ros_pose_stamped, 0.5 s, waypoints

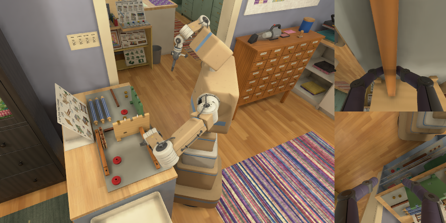R 310 -351 299, 17 0 -99, 0 100 0, 50, tips 0 -34 146, 0 33 147. L 377 225 52, 29 -42 -86, 82 57 -1, 17, tips 0 17 145, 0 -17 146. Base. Camera 132 1008 1116, 11 -72 -69, -98 -18 3
right_pose: {position: {x: 0.3101, y: -0.3509, z: 0.2990}, orientation: {x: -0.002, y: 0.996, z: -0.001, w: 0.084}}
right_gripper: {position: 0.0498}
right_thumb: {thumb_x: 0.0000, thumb_y: -0.0336, thumb_z: 0.1458}
right_index: {index_x: 0.0000, index_y: 0.0328, index_z: 0.1466}
left_pose: {position: {x: 0.3769, y: 0.2255, z: 0.0518}, orientation: {x: 0.445, y: 0.855, z: -0.126, w: 0.234}}
left_gripper: {position: 0.0169}
left_thumb: {thumb_x: 0.0000, thumb_y: 0.0167, thumb_z: 0.1453}
left_index: {index_x: 0.0000, index_y: -0.0168, index_z: 0.1465}
base: {forward: 0.0000, left: 0.0000, turn_left: 0.000}

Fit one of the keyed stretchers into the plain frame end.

right_pose: {position: {x: 0.3101, y: -0.3511, z: 0.2990}, orientation: {x: -0.002, y: 0.996, z: -0.002, w: 0.084}}
right_gripper: {position: 0.0504}
right_thumb: {thumb_x: 0.0000, thumb_y: -0.0342, thumb_z: 0.1460}
right_index: {index_x: 0.0000, index_y: 0.0332, index_z: 0.1467}
left_pose: {position: {x: 0.3761, y: 0.2267, z: 0.0498}, orientation: {x: 0.444, y: 0.853, z: -0.129, w: 0.241}}
left_gripper: {position: 0.0112}
left_thumb: {thumb_x: 0.0000, thumb_y: 0.0173, thumb_z: 0.1453}
left_index: {index_x: 0.0000, index_y: -0.0174, index_z: 0.1465}
base: {forward: 0.0001, left: 0.0000, turn_left: 0.000}
